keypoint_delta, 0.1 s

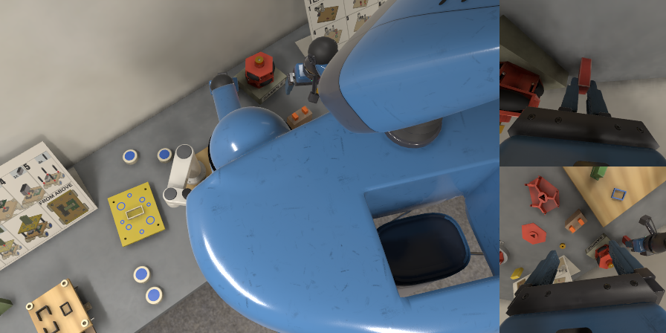R 104 1135 763, -14 97 18, -98 -12 -13, 94. L -163 1340 918, -7 82 56, -99 0 -11, 19. Base. Camera 1400, -5 91 41, 100 5 0

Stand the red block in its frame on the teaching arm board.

R500500500 L500494500519501503481501498 B500500500
